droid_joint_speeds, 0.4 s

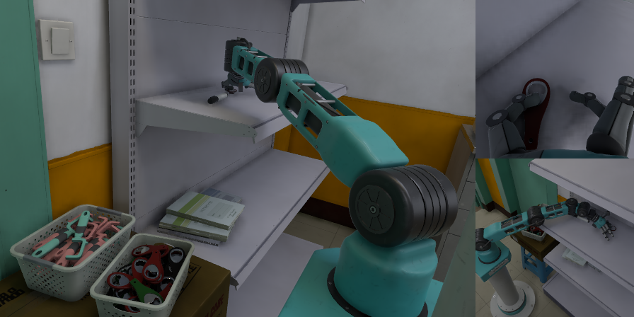R joints 36 65 27 30 31 78, 608 -593 1108, 33 -77 -54, -85 -50 19, 39, tips 0 -27 107, 19 86 109, 0 26 110, -19 86 109. Camera 43 560 1299, 40 -85 -34, -89 -45 10

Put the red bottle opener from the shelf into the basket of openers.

[0.02, -0.25, 0.52, -0.08, -0.20, 0.14, 0.64, 0.000, 0.000, 0.000, 0.000, 0.000, 0.000, 0.000, 0.000, 0.000, 0.000, 0.000, 0.000]
